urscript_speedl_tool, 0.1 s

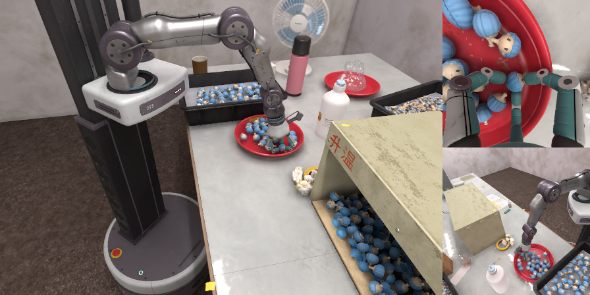R 215 632 757, 28 96 2, -11 5 -99, 29, tips 0 -23 110, 17 10 111, -18 10 111. Camera 646, 0 64 77, 100 1 0

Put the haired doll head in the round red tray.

speedl(in_tool([-0.007, -0.001, -0.029, 0.00, 0.00, 0.00]), a=5)
rq_move(190)
set_thumb([0.000, 0.000, 0.000])
set_index([0.000, 0.000, 0.000])
set_middle([0.000, 0.000, 0.000])
